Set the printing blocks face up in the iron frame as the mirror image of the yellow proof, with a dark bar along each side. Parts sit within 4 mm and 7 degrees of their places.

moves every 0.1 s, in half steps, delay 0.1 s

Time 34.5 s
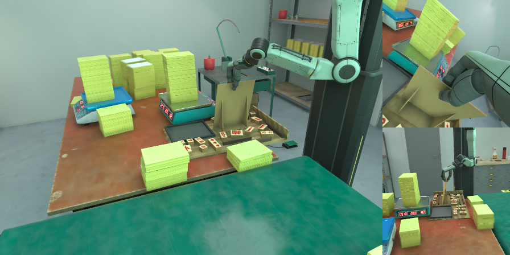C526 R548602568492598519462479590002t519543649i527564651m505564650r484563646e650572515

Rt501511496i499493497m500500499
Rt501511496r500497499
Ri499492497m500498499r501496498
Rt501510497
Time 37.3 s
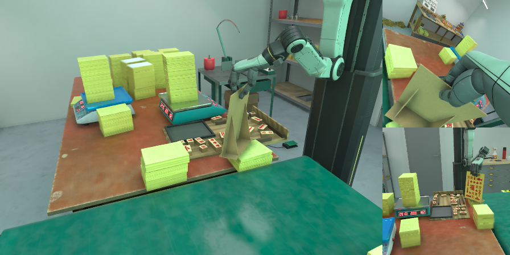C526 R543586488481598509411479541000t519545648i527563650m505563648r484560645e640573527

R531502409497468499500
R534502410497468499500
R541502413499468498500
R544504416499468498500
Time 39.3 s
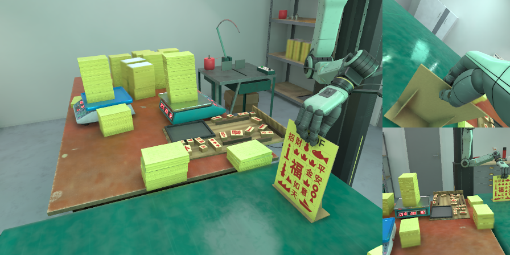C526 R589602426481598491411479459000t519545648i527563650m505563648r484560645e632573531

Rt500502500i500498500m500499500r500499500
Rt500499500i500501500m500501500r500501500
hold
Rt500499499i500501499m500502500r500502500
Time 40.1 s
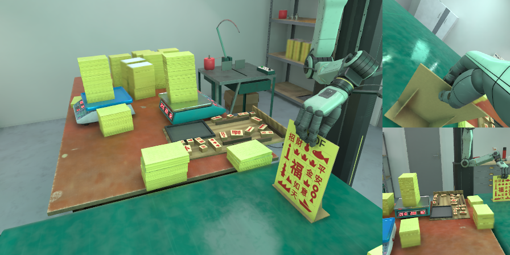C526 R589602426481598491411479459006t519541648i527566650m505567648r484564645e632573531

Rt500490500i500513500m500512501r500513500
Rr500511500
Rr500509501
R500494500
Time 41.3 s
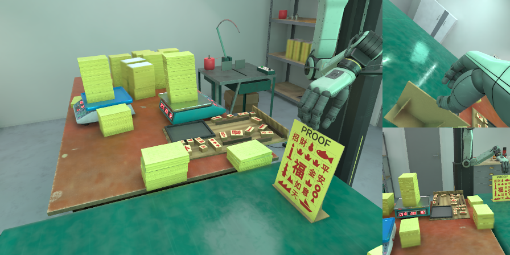C526 R592588427481598491411479458031t520530649i527581650m505580649r484581645e631574527

Rt500501500
Ri500501500
Rt499493501i499509502m500494496r500497499
Rt499479502i497524503m501480480r501482488
Rt500468501i494532501m502472457r502470468
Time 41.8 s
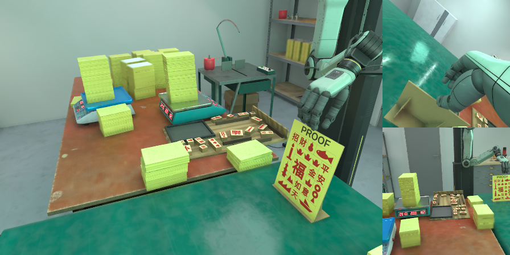C526 R592588427481598491411479459035t519527650i526587652m505576646r484579644e631574527

Rt501467498i494530497m502480454r502472447
Rt501476496i496520495m501497468r502487452
Rt500487497m501500484r501499472
Rm500501492r500501489
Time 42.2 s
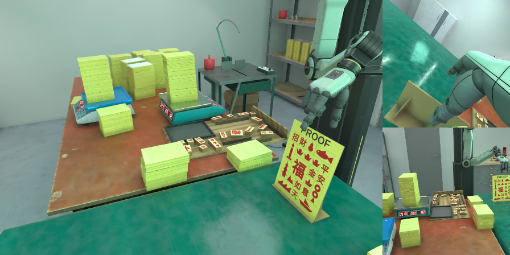C526 R592588427481598491411479459078t520491648i520621650m507553595r487547586e631574527

Rm500499496
Rr500500498
hold
hold
R473500526505502493500t500507501i499497500
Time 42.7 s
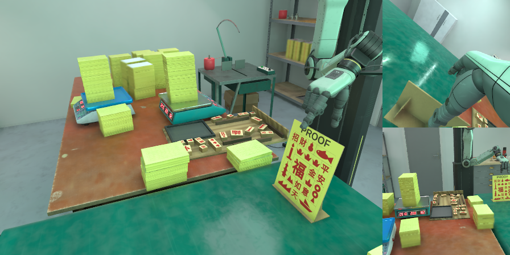C526 R592588427481598491411479459081t519487647i520622650m508552589r487548580e631574527

R448500554508502486500t500511501i499494500
R440502566507502484500t500512501i500492500
R444504564507504487500t500511500i500495499
R447506562506504490500t500510500
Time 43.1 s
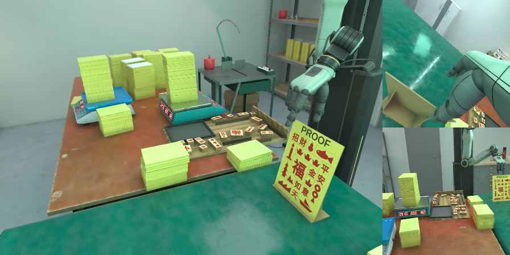C526 R582589438491600496409490459064t519499649i519611652m508552589r487548580e634573531

R448508559506502490500t500510499i500495499
R450508558504502491500t500510495i500493499
R450508558504504491500t501511488i500490495
R448508559504504491500t502510483i500490489
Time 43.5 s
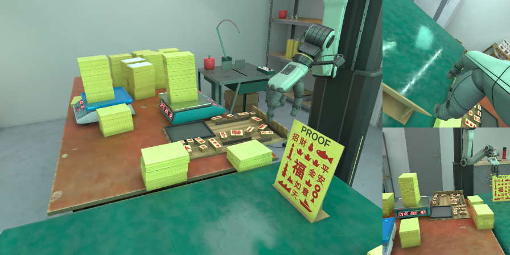C526 R571591452500600499408499460046t520513646i519603650m508552589r487548580e639573532

R449510561502502492500i502491485
R449512561503502494500t501506492i502492486
R447512562503504494500t501507497i502492492
R447512564502504495500t501510498i502491496
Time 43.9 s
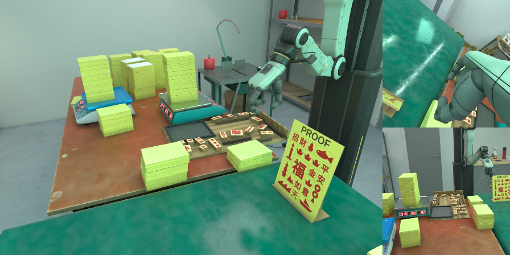C526 R560593465507600501408507462028t522524630i522590632m508552589r487548580e642573528

R447514564502502495500t500508499i501490499
R446516567501502493500i501495500
R443518571499504494500t500503500i501495500
R441520574500504496500t500500501i500499500
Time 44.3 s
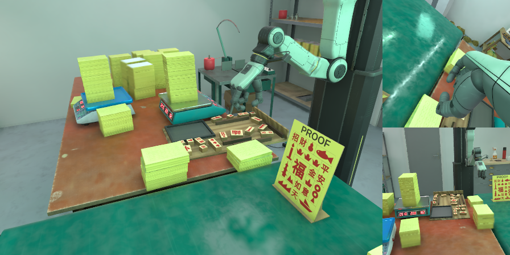C526 R548596480513599500408512464015t522533629i523580630m508552589r487548580e640574522

R437522579498504497500t500498499i500497499m500500499r500500499
R435524585496504497500t500498500i500498500m500500501r499500500
R431526589496504497500t500503500r500500501
R428530593496506500500m500500501r500500501
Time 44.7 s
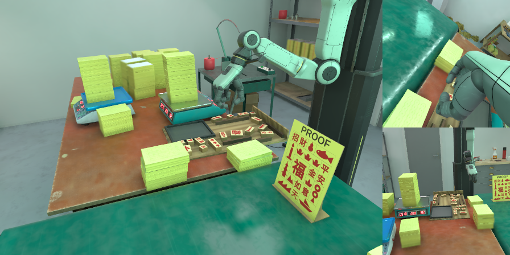C526 R534602498516599496407514466014t522532629i523577630m508552589r486548579e632574519

R428532596494506501500t500500499
R429534597494506501500t500501499i500497499m500500498r500500498
R429536597492504502500t500501500i500499500m500501500r500500499
R430538596490504506500t500501500i500499500
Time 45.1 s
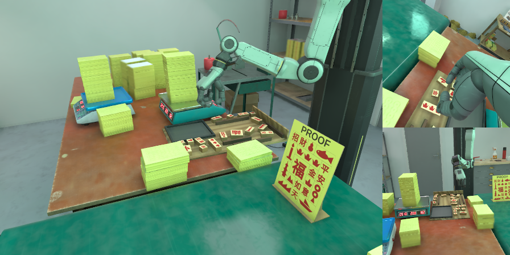C526 R518609520516598490406513469010t522535628i524576630m508552589r486548579e618573521

R432538595491506508500i500501501m500500501r500500501
R435540594491506508500i500499500
R445536581489504509500t500503499i500497499m500500499r500500499
R459528562491504508500t500501501i499500500m501500500r500500501
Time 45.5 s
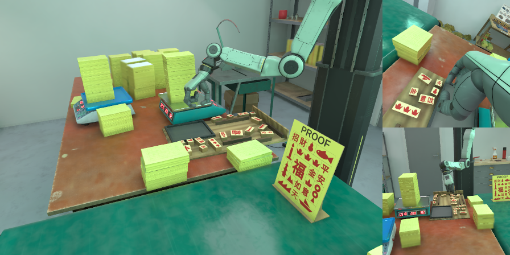C526 R503618541512597480405506471010t522535628i524576631m508552590r486548580e603570530

R472520541495502507500t500501501i500501500m500500501r500500501
R482514521498502505500m500500501r500500501
R491506509
R499502503501500502500
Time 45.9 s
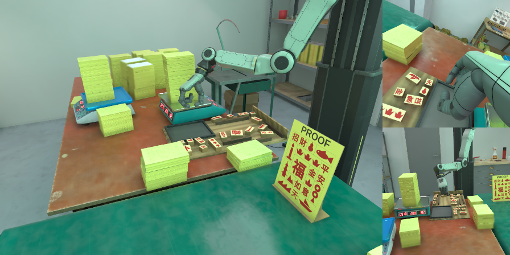C526 R497622549508597475404501472009t522537629i524576630m508552590r486548580e597566536

hold
hold
R499500498
R499506498
R500518500e500518500
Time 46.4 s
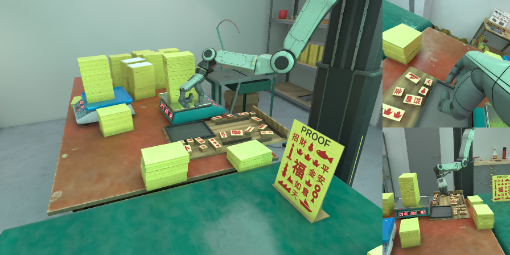C526 R497622549507597476404500472008t522537629i524576630m508552590r486548580e597566537

R500532500e500536500
R500544500e500544500
R500552500e500542500
R500548500e500540500
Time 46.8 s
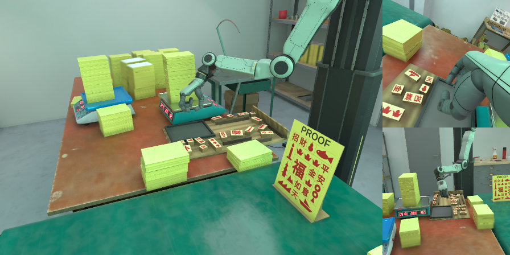C526 R497629549507597476404500472008t522537629i524576630m508552590r486548580e597573537

R500538500e500540500
R500536500e500540500
R502540499e500540500
R502540499e500540500
